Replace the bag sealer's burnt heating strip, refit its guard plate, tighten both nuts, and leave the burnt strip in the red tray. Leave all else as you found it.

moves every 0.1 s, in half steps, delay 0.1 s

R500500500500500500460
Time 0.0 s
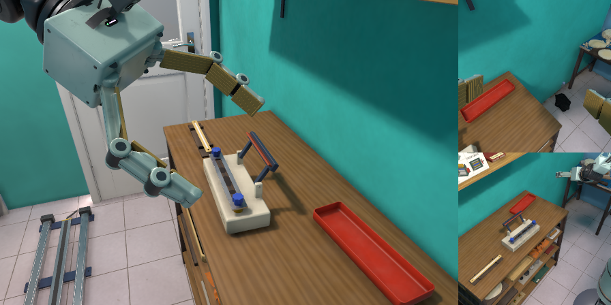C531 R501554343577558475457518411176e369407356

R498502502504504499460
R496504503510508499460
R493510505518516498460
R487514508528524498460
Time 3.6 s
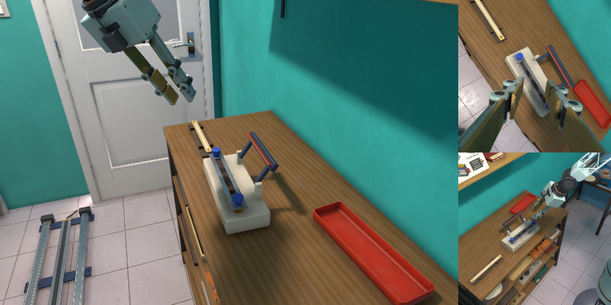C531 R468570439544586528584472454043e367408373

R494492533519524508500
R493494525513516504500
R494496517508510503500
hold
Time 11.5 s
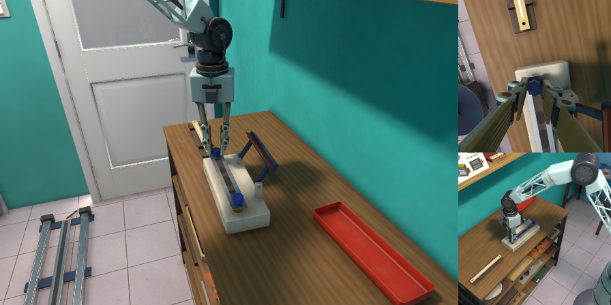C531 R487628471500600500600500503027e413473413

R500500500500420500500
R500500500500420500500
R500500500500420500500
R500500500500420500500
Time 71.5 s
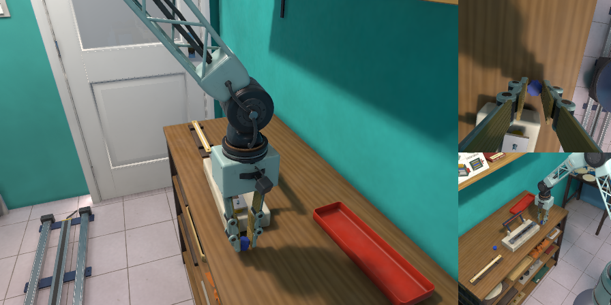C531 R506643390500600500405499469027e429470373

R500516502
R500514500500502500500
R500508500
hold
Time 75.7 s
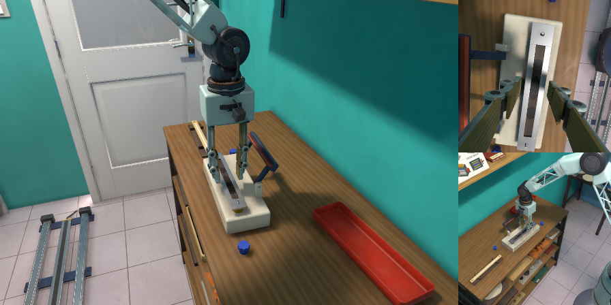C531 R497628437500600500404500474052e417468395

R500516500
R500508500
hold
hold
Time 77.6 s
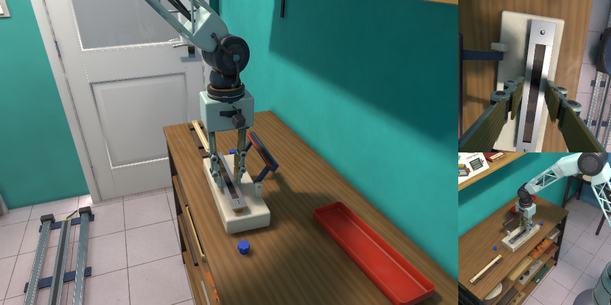C531 R497631437500600500404500474041e418469396

R500476500
R495474507
R486472518
R471482540
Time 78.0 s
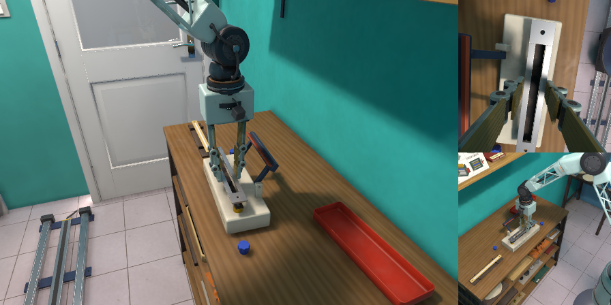C531 R496626437500600500404500474041e416467395

R457494560
R446502578
R436502585
R435502589
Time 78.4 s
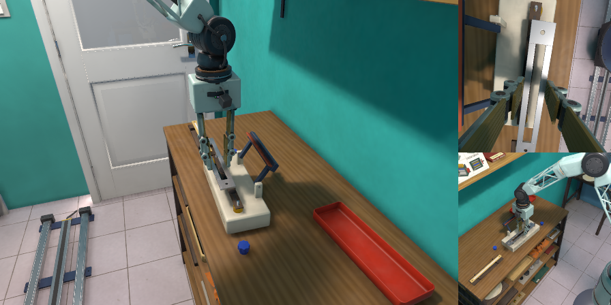C531 R488624449501600499403500474041e410466400

R435502589
R437502587
R438506585
R449522571
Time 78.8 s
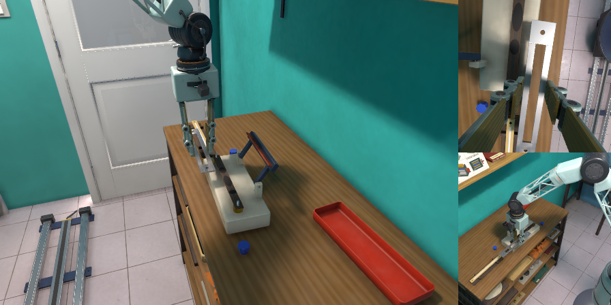C531 R474624469501600498404501474041e403466410

R463544553
R481560527
R493568507
R500564500
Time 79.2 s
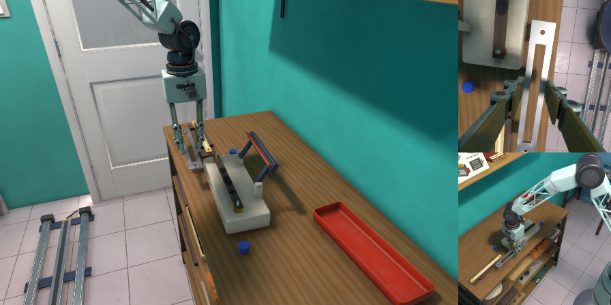C531 R465633480500600498404500474041e402470419

R502552500
R502534498
R500520498
R500510498
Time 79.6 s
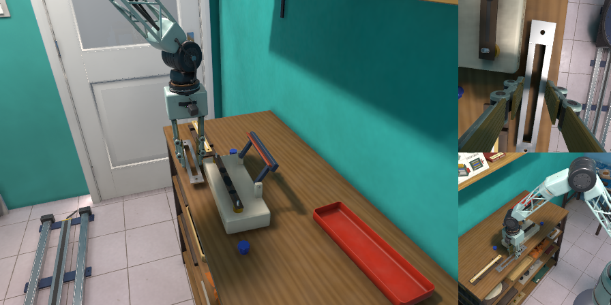C531 R466644480500600500404500474041e407475423

hold
R500500500
hold
hold
R500506500
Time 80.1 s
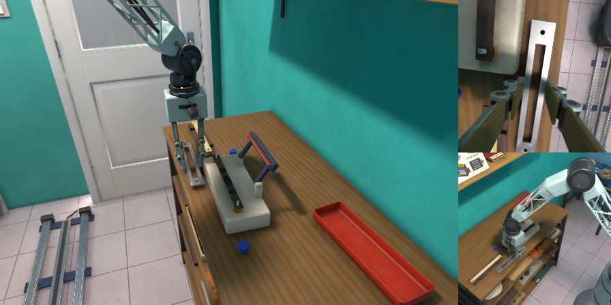C531 R465646480500600500404500474041e408475424

R500514500
R500516500
R500512500
R500506500
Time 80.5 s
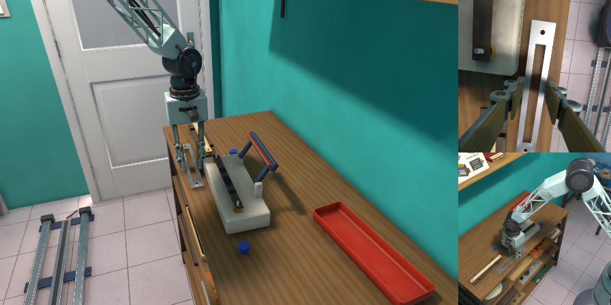C531 R465648480500600500404500474041e409476425

hold
hold
R500504500500500500510
hold
hold
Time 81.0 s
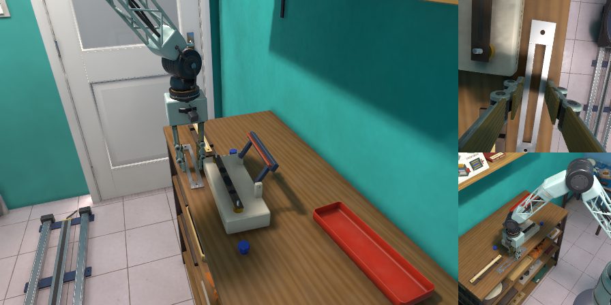C531 R465648480500600500404500474041e409476425

hold
hold
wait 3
R500490500
R500474500
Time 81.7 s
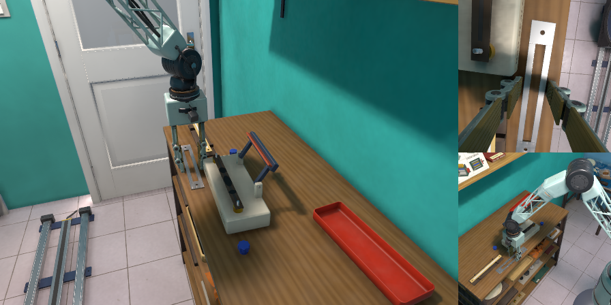C531 R465648480500600500404500474051e409476425

R500448500
R502432500500500500484
R507416491
R515414478
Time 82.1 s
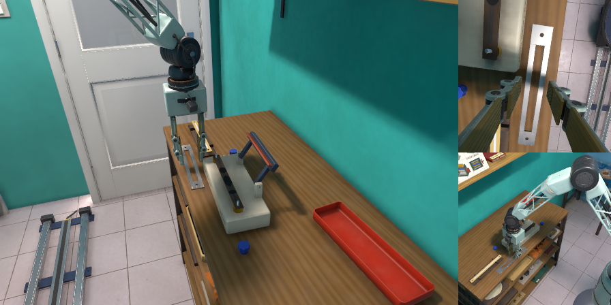C531 R466638480500600500404500474051e405472421

R536440449
R555478424
R565498413
R565500411
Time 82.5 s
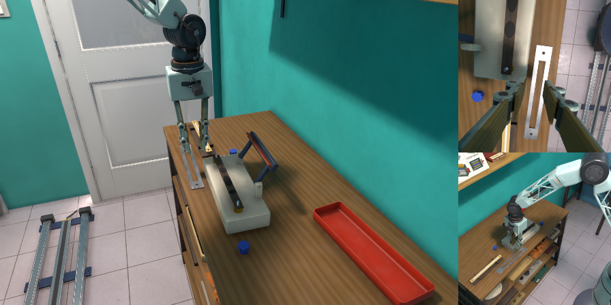C531 R473626470500600501404501474035e403466410

R563502413
R562504415
R555502424
R548502433
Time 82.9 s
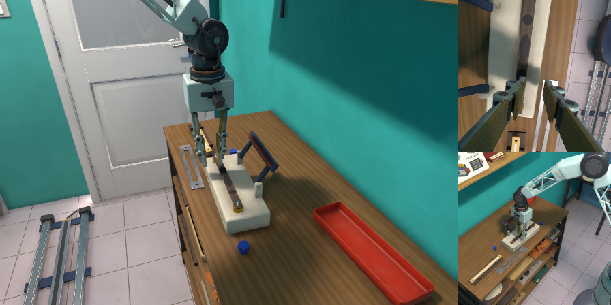C531 R486626452499600501404500474035e410466401

R538502449
R529502460
R520502471
R512502482
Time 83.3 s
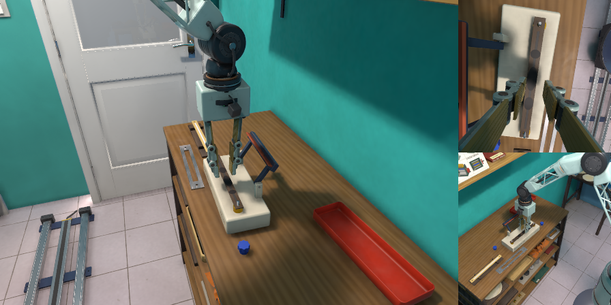C531 R495626440499600501404500474035e415467395

R507500491
R503500496
hold
hold
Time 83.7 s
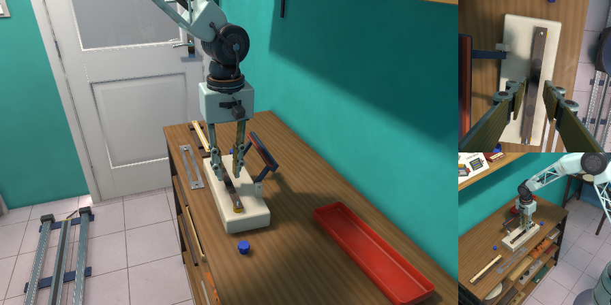C531 R497626437500600500404500474035e416467394

hold
R500508500
R502518500
R502526500
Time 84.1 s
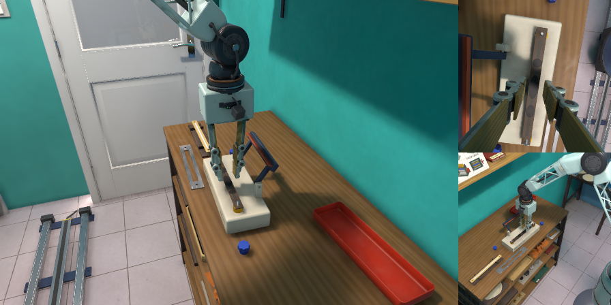C531 R497627437500600500404500474035e416467394

R500526500
R500520500
R500516500
hold
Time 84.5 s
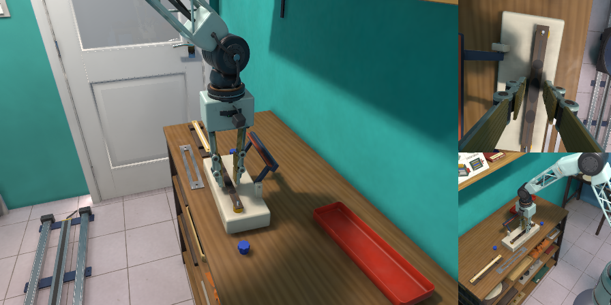C531 R497632437500600500404500474035e419469396

hold
hold
R500500500500500500482
hold
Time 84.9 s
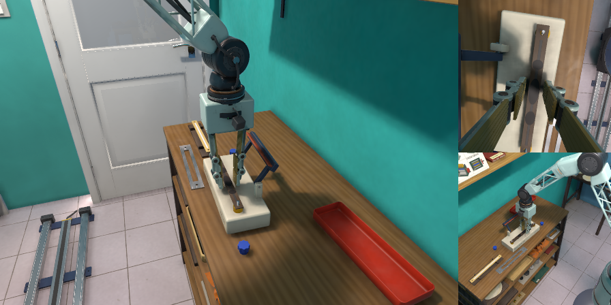C531 R497633437500600500404500474035e419469396

hold
hold
hold
R500500500500500500495
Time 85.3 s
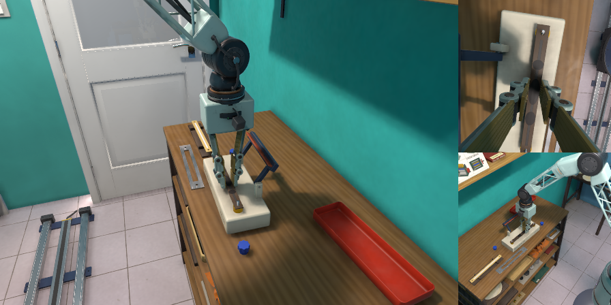C531 R497633437500600500404500474021e419469396

hold
hold
R500490500
R500482500
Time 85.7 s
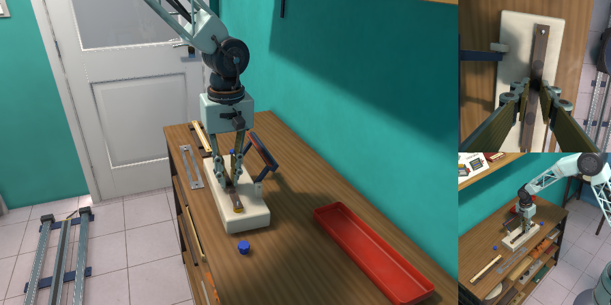C531 R497633437500600500404500474021e419469396

R500476500
R500478500
R500478500
R502476498
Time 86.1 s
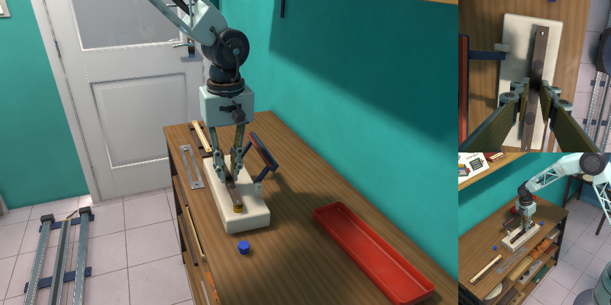C531 R497628437500600500404500474021e417468395

R502476486
R504478469
R509488442500498500500
R514496420
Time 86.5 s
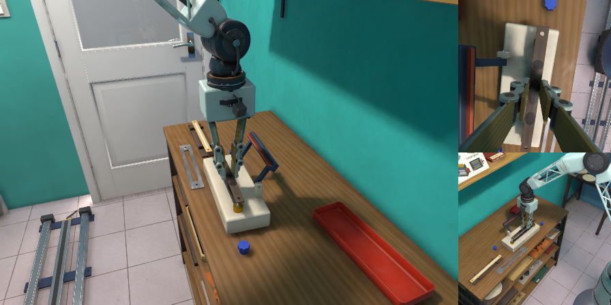C531 R498623432500600500404500473021e415465392

R524500404500498500500
R535500399498496500500
R543500398
R548500401496498501500
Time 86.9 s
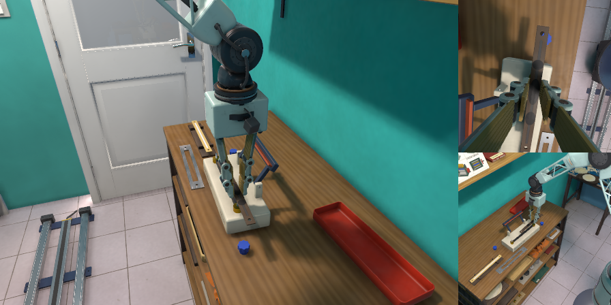C531 R504623411500600501404500471021e416464381

R552500402496496499500
R556502404
R560502405496498499500
R567504413498496498500
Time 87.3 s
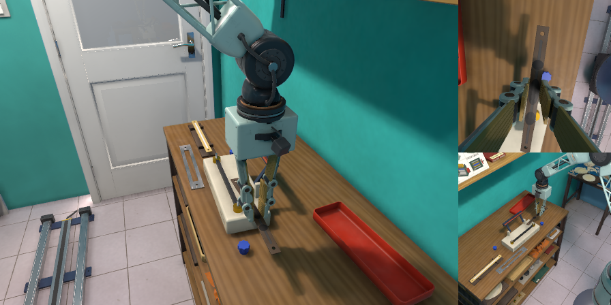C531 R515623390499600501405500469021e423466371

R581508429
R594512449496496497500
R604516474496496497500
R608518496497496496500
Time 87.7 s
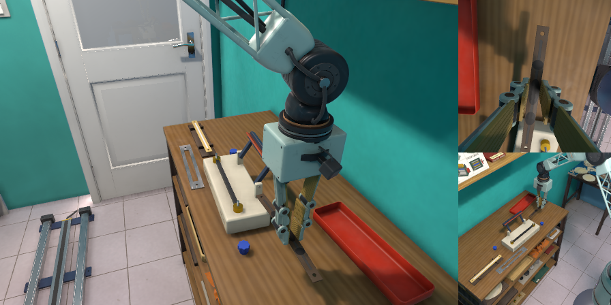C531 R533624376498600501406499466021e434473364

R612520512
R610522522497496494500
R606522524
R604522525499498494500
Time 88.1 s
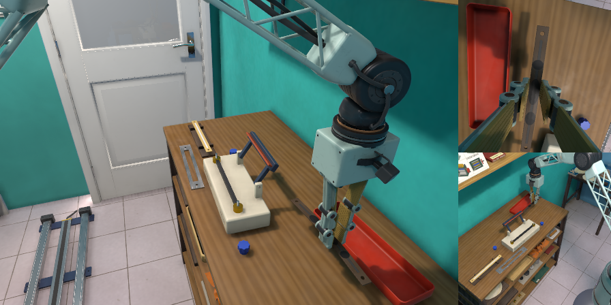C531 R556628378498600500407498463021e451489365

R594520522501498496500
R581518522501496496500
R565516518
R550518516
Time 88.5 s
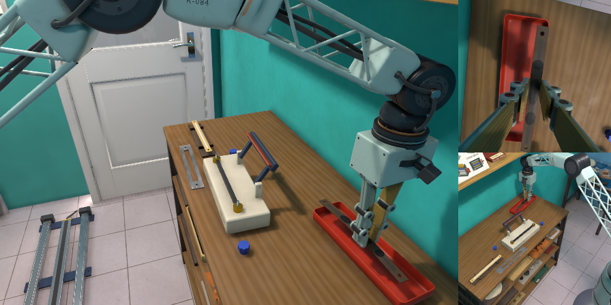C531 R575632382498600500408498462021e465506368

R528518511
R513516506499498496500
R503510504
R500506502
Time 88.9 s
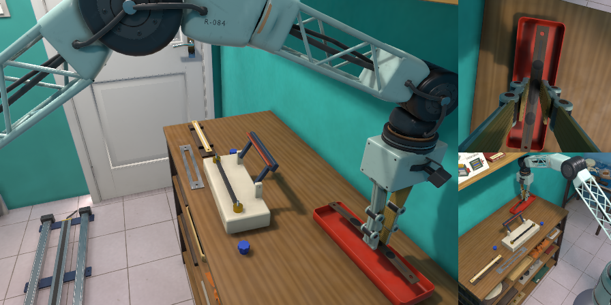C531 R580635384499600500408499461021e470513369

hold
hold
hold
R502512500
R502526500
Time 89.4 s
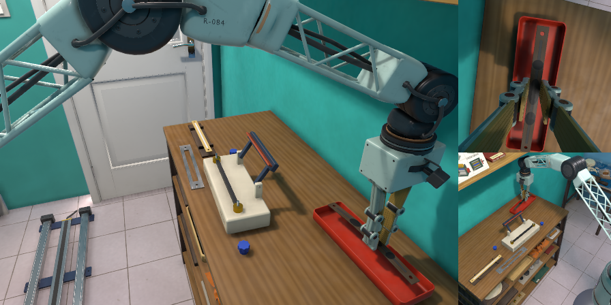C531 R580636384500600500408500461021e470512369

R504538497
R502540498
R502534500502500498500
R500524500
